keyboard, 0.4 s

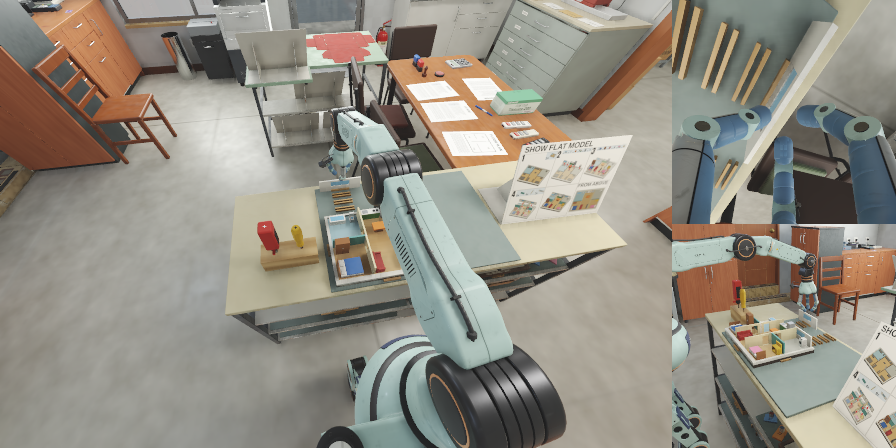R 17 672 698, -3 99 10, -17 -10 98, 26, tips 0 -21 146, 18 11 146, -18 10 146. Base. Camera 774, 0 83 56, 100 0 0

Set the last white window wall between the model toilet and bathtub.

> f17 w2
